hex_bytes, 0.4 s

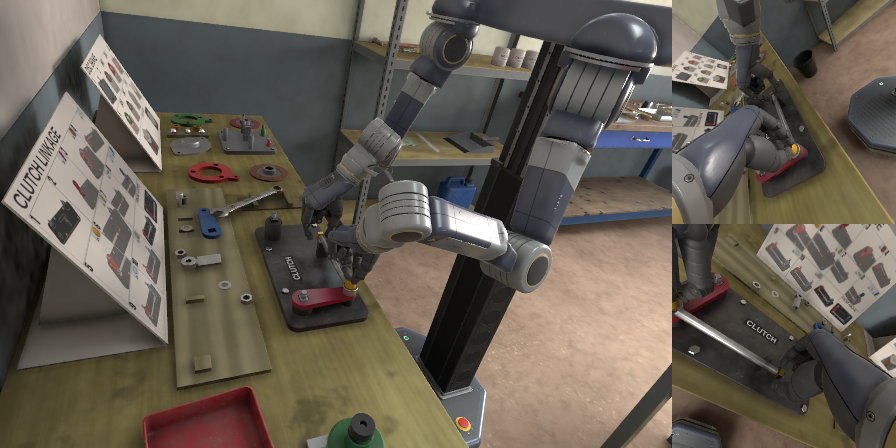R 35 482 754, 3 100 1, -94 3 -35, 13, tips 15 27 125, 15 66 126, 6 43 72, -10 41 65, -21 39 59. L 102 457 587, -1 100 2, 35 2 -94, 0, tips 15 -41 123, 24 -55 126, 6 -53 122, -10 -41 60, -22 -41 54. Base. Camera 527, 8 51 85, 99 -15 0

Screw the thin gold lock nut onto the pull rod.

7FB7E87F62D780C810DD58008008008008008008087FE80F8008008008008008008058007FE800800800FF4800800800800800800800800800800800800800800800800800800
